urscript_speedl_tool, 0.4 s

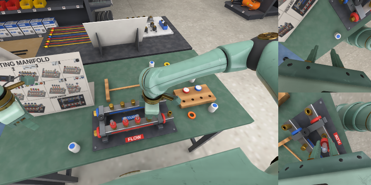R 46 487 260, 0 100 1, -4 1 -100, 25. L -373 409 186, 0 100 0, 75 0 -66, 41. Base. Camera 631, 0 79 61, 100 0 0

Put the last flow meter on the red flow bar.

speedl(in_tool([0.001, 0.000, 0.014, 0.00, 0.00, 0.00]), a=5) # right
rq_move(255) # right
speedl(in_tool([0.000, 0.000, 0.000, 0.00, 0.00, 0.00]), a=5) # left
rq_move(159) # left
set_base([0.000, 0.000, 0.000])
